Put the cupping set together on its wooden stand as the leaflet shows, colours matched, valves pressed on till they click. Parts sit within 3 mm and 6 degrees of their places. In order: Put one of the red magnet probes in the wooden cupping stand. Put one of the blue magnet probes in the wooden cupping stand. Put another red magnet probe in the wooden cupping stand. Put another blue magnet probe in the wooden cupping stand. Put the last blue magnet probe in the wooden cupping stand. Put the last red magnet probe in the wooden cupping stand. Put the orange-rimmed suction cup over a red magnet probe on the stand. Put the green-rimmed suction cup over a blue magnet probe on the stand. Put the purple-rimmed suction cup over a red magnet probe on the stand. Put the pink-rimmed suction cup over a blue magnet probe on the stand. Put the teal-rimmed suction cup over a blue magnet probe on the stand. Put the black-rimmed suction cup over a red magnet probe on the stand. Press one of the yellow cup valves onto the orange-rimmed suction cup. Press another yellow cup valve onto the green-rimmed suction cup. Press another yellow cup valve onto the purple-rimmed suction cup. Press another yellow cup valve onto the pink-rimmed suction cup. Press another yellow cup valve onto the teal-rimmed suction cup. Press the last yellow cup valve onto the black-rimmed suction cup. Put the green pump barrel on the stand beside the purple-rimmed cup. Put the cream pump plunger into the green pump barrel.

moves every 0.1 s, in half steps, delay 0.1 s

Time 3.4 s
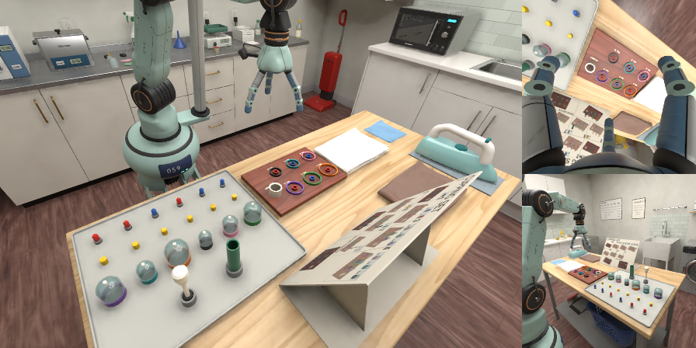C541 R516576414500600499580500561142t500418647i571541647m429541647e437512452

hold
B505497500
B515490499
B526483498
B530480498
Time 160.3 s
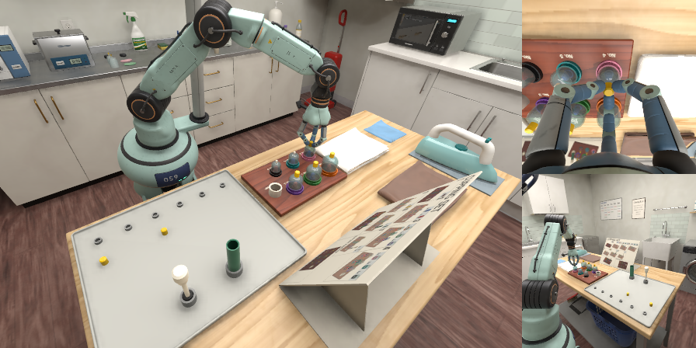C541 R557627440500600500599500513013t500485644i512507644m487507644e475534445

Rt500490502i511506502m490506502
Ri508505502m492505502
hold
R500488498t500498501i502501501m498501501
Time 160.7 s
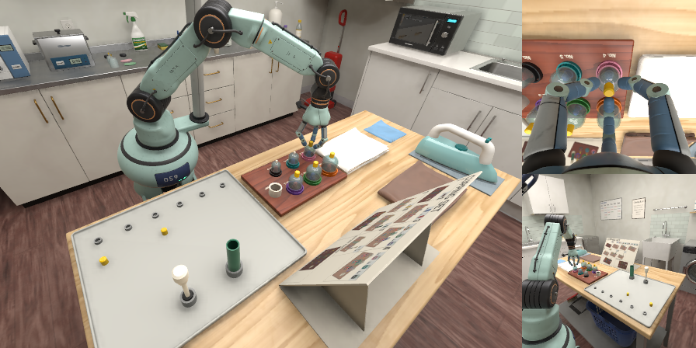C541 R556627440500600500599500513034t500475646i522513646m478513646e475534445

R497470496
R480458485t500502499i498498499m502499499
R452458465t500510496i488493495m512493495
R429466446t500503499i496497499m504498499
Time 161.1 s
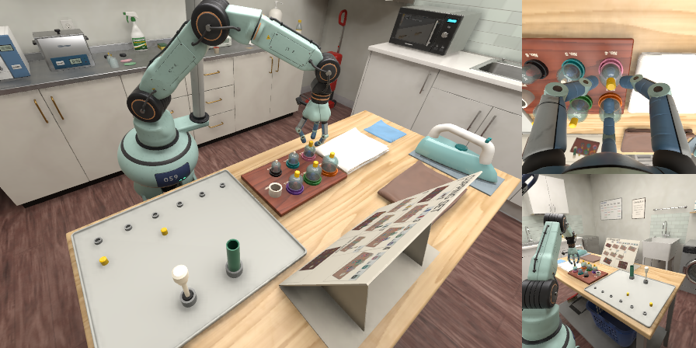C541 R555622439500600500599500513036t500474646i522513646m477513646e473531444

R420480435t500509497i488493495m512493495
R417492433t500499501i500500501m500500501
R415496434t500508497i489494495m511494495
R416498436t500495503i507504504m493504504
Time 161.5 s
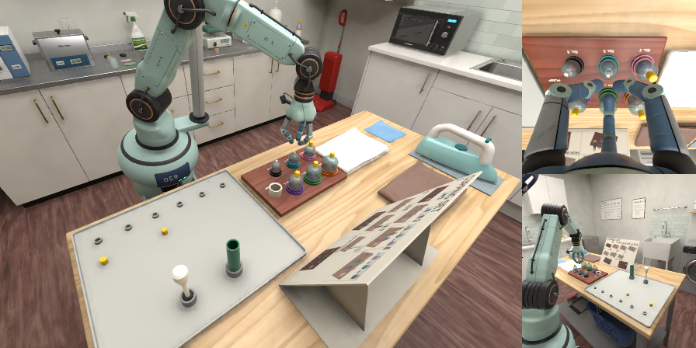C541 R538617426500600500599500513015t500482644i512507643m487507643e458522440

R415500434
R415500434500502500500
R417500433
R415500432
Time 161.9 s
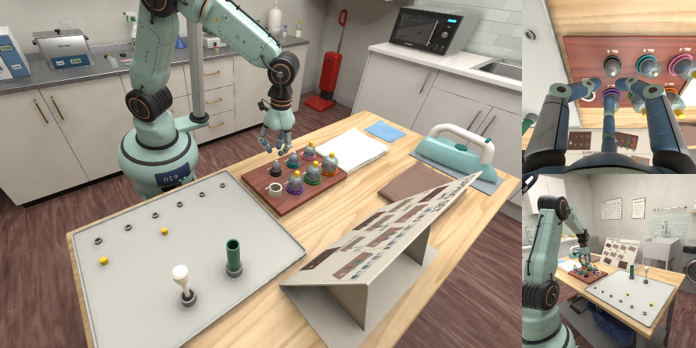C541 R520617412501600500599499513026t500478646i518510646m482511646e445515437

R415500434
R415500434
R417500433
R418500435
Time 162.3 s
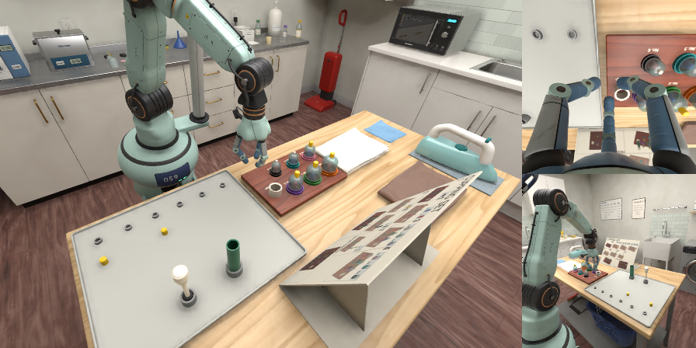C541 R501617397501600500599499512028t500477647i519511647m481511646e435512437

R415500434
R417500433
R417500433
R417500433
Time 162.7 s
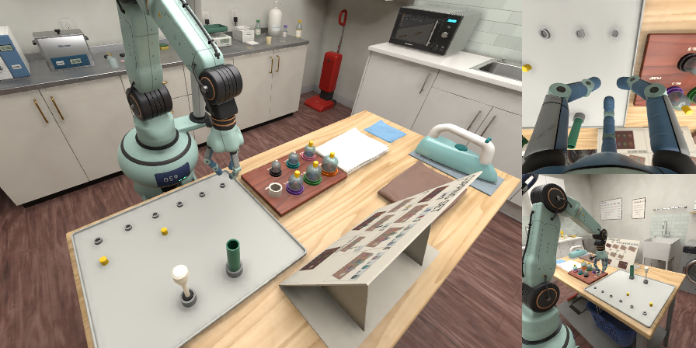C541 R482617383501600500599499512028t500477647i519511647m481511646e429510436

R415500434
R415506432
R417512431
R422522435
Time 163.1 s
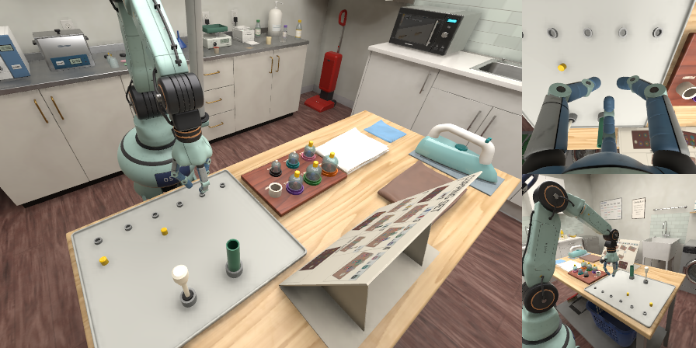C541 R464617369501600501599499512028t500477647i519511647m481511646e426510434

R422536437
R431554443
R447572455498500500500
R467574470
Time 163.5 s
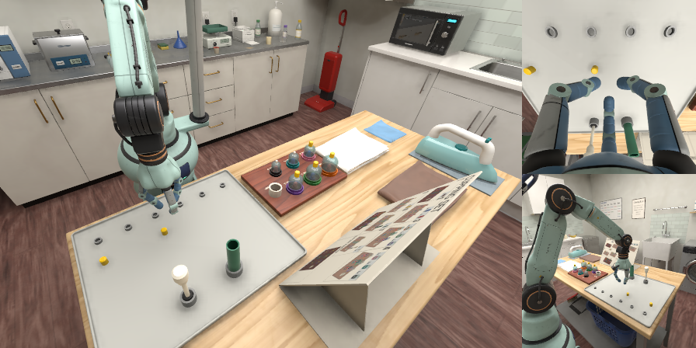C541 R447624356500600501599500512028t500477647i519511647m481511646e426513425

R484562486
R495538497
hold
hold
